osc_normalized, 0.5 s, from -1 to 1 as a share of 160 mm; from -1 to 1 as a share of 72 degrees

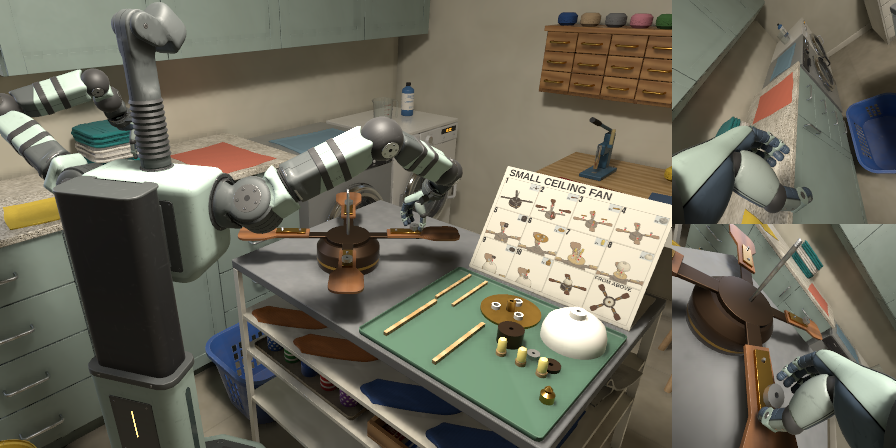R 473 -492 120, 1 -1 -100, 57 82 0, 39, tips 13 14 104, 18 64 105, 3 66 105, -11 66 102. L 426 330 283, 0 0 -100, -99 -17 0, 48, tips 13 -9 104, 17 -70 106, 4 -70 105, -10 -71 103. Base. Camera -811 -653 712, 87 26 -42, 28 -96 -1

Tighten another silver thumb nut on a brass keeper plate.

[-0.005, -0.011, 0.001, -0.004, 0.005, 0.699, 0.16, 0.001, -0.003, 0.000, 0.000, -0.002, 0.000, 0.003, -0.006, 0.002, 0.000, 0.000, 0.000, 0.001, -0.002, 0.001, 0.000, 0.000, 0.000, -0.20, 0.000, 0.000, 0.000, 0.000, 0.000, 0.000, 0.000, 0.000, 0.000, 0.000, 0.000, 0.000, 0.000, 0.000, 0.000]
